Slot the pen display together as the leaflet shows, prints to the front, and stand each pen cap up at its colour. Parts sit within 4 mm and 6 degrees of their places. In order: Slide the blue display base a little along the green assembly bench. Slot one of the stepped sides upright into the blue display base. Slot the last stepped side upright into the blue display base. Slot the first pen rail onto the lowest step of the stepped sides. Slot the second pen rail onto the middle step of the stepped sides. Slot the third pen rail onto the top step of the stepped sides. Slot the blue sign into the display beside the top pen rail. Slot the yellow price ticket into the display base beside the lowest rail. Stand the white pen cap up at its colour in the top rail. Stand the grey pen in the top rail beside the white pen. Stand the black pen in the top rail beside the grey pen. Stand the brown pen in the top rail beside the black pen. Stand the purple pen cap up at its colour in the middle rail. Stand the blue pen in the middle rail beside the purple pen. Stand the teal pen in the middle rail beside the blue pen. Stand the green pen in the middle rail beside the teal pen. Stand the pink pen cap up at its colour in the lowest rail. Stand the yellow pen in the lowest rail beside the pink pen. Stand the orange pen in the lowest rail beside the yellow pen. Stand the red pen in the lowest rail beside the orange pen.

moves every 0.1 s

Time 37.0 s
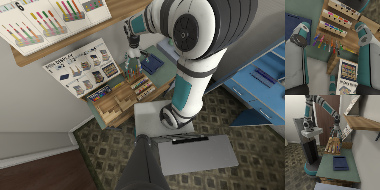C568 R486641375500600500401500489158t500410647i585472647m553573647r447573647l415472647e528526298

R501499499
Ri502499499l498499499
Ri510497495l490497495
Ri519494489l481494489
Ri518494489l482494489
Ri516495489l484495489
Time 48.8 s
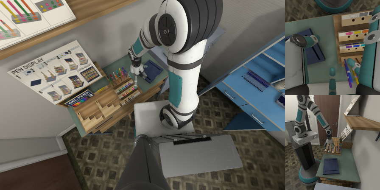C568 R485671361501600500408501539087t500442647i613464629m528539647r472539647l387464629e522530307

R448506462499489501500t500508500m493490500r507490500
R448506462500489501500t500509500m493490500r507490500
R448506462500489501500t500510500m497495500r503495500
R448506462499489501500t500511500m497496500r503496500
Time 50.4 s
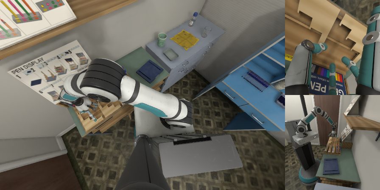C568 R394683296501600500403501477052t500466646i611464631m520527647r480527646l389464631e474555285

R449511463500492501500
R450513464500493501500
R456515468500494501500
R464516474500496501500
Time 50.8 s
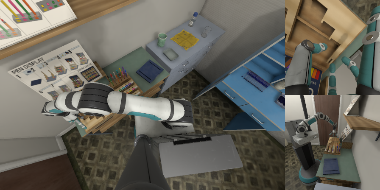C568 R373690281501600500405501468052t500466646i611464631m520527647r480527646l389464631e462573278

R478517484499498501500
R491516493499499501500
R499509499
hold
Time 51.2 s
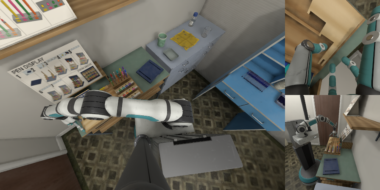C568 R369695277501600499406500466052t500466646i611464631m520527647r480527646l389464631e458583276

hold
R501499501
hold
R501504501
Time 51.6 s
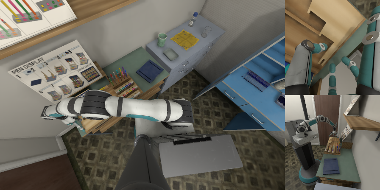C568 R369696278500600499406500466052t500466646i611464631m520527647r480527646l389464631e458583276

R501512502501499501500
R500518504
R498519505
R498514505
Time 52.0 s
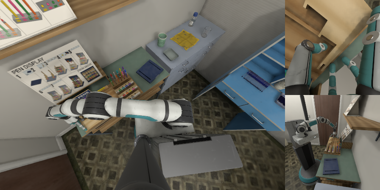C568 R368703279500600500406500465052t500466646i611464631m520527647r480527646l389464631e457588276

R500506503
hold
hold
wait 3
R501499501
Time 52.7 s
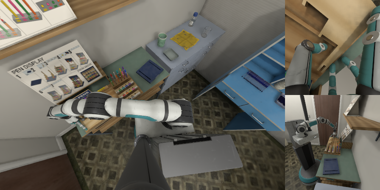C568 R367704280500600500406500465052t500466646i611464631m520527647r480527646l389464631e457590277

hold
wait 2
Rt500503500m497497500r502498500
Rt500505500m497496500r503497500
Rm497495500r503496500
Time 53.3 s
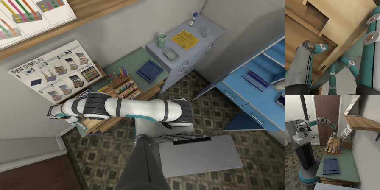C568 R367704280500600500406500465046t500469647i611464631m518525647r482526646l389464631e457590277

Rt500505500m497495500r503496500
Rt500505500m497495500r502496500
Rt500505500m496495500r502496500
Rt500505500m496495500r503496500
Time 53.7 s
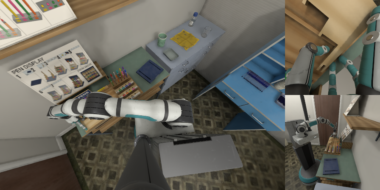C568 R367704280500600500406500465035t500475646i611464631m515519647r484522647l389464631e457590277

Rt500505500m496495500r503496500
Rt500505500m496495499r503496500
Rt500505500m496495499r503496500
Rt500501500m496495500r500499500
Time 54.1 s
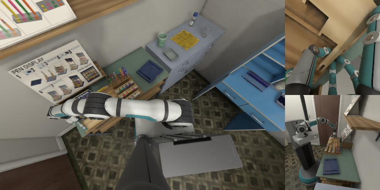C568 R367704280500600500406500465025t500479647i611464631m510514646r487519647l389464631e457590277

Rt500499500m497496500
Rm497496500r499500499
Rt500503499m499499499r501497499
Rt500508497i499500500m498497498r503495498l501500500
Ri497501503l503501503
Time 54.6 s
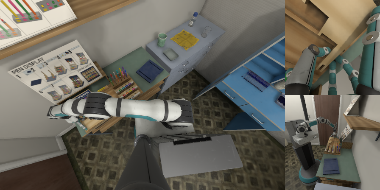C568 R367704280500600500406500465023t500479647i611464631m508512647r487518647l389464631e457590277

R502495500t500506497i496502504l504502504
R502488499t500505498i497501503m499496498l503501503
R502480498i497501502r501496499
R503473496r500497499l502501502
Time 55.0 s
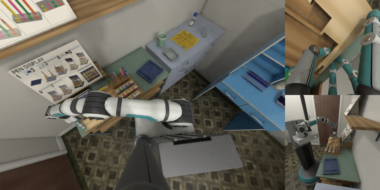C568 R368700280499600500406500465020t500480647i605466636m508512647r489516646l394466636e458586277

R505470495
R507470493
R509472491499500499500
R511475488498500498500
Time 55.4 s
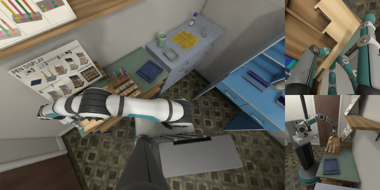C568 R370688277500600500406500466020t500480647i600467639m508513647r489515645l395466637e461576275

R513479484497500497500
R516485480495500496500i504499497m500494498r501500500
R518489478494500495500
R518491479494500495500
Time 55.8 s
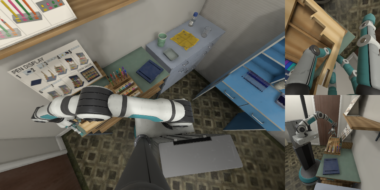C568 R377681268505600493406502466019t500481647i601467639m509513647r489514645l395466636e464570273

R516493481494500496500
R513496485495500496500
R509497491t500503498m497495496
R504499496499500499500
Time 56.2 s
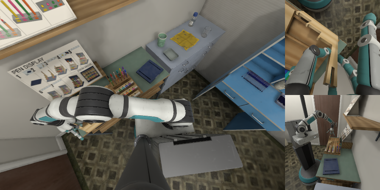C568 R382679262510599487406505465019t500481647i601467639m510512647r490514645l395466636e465567272

hold
hold
hold
R501489501t500510496m496493497r503496498
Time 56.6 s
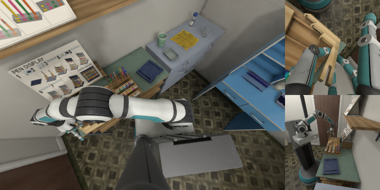C568 R382679261510599487406505465019t500479647i601467639m509512646r490514645l395466636e465567272

R503479502t500516491m493489493r506492494l501500500
R514472507500502500500t500519489i501500499m491485491r508489493l502500502
R527471513501504500500i499500500m491483489r506492494l504501503
R536475526503506501500t500516491m492481488l506502504
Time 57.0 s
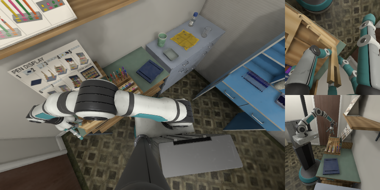C568 R388669264509599487405505468011t500484645i599468640m507514647r495506640l397467638e472557273

R541482537504507501500i501500499m492479488r502498499
R543488544505509500500m492479487r502499499l503501502
R542491545505510500500i503499498r503499499l503501502
R541493546506510500500l504501502
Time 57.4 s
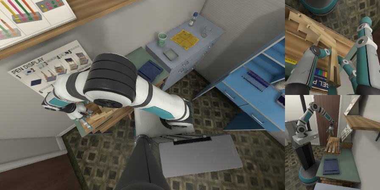C568 R405663282506600492402505481011t500484645i596469643m507514647r495506640l402468641e485543279

R541494546506511500500l503501501
R540496546506512500500
R540497547506512499500t500515491m492478486l503501501
R539498548507512499500r504500498l505501502
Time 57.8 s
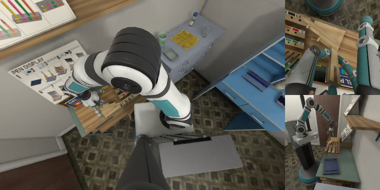C568 R422662303505600500400505499011t500484645i597469642m508514647r495506640l406469643e496535285

R539498548507513499500
R539499547507513498500
R539499547507513498500
R538499548508513498500
